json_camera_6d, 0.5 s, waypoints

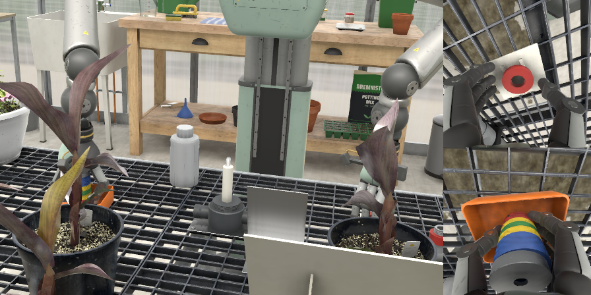R -326 117 1270, -7 93 35, -99 -11 8, 47, tips 0 -31 145, 23 26 146, 0 34 147, -23 23 146. L 346 152 1236, -4 94 35, 62 -25 74, 71, tips 0 45 145, 23 -44 147, 0 -44 147, -23 -44 147. Base. Camera 1337, 4 -94 -34
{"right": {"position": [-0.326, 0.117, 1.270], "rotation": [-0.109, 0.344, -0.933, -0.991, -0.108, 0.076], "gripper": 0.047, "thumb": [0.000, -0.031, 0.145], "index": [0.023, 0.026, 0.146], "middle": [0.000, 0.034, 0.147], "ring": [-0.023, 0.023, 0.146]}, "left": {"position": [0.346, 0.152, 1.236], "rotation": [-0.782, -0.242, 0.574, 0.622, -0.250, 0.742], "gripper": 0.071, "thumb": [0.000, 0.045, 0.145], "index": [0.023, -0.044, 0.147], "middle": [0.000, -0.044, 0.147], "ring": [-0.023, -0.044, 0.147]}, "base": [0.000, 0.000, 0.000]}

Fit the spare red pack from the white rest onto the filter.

{"right": {"position": [-0.327, 0.123, 1.272], "rotation": [-0.110, 0.344, -0.933, -0.991, -0.108, 0.077], "gripper": 0.048, "thumb": [0.000, -0.031, 0.145], "index": [0.023, 0.027, 0.146], "middle": [0.000, 0.035, 0.147], "ring": [-0.023, 0.024, 0.146]}, "left": {"position": [0.346, 0.153, 1.236], "rotation": [-0.782, -0.243, 0.574, 0.622, -0.248, 0.742], "gripper": 0.054, "thumb": [0.000, 0.036, 0.145], "index": [0.023, -0.033, 0.147], "middle": [0.000, -0.034, 0.147], "ring": [-0.023, -0.033, 0.147]}, "base": [0.000, 0.000, 0.000]}
